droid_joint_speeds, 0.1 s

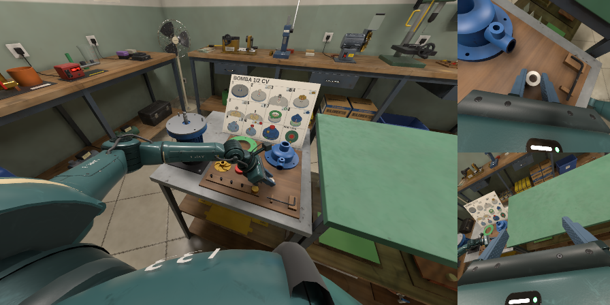R joints 104 121 -37 112 -63 92 10, 214 -502 483, 86 4 -50, -3 -99 -14, 110. L joints 63 35 -83 96 -106 39 -10, 501 5 28, 27 -65 -71, -92 -38 0, 28. Torso joints 324. Base. Head 20 42. Camera 107 29 498, 69 26 -68, 35 -94 0

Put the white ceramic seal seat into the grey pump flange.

[0.00, 0.00, 0.00, 0.00, 0.00, 0.00, 0.00, 0.00, 0.13, 0.11, 0.08, 0.17, 0.09, 0.15, 0.06, 1.00, 0.001, 0.000, 0.000, 0.00, 0.00, 0.00]
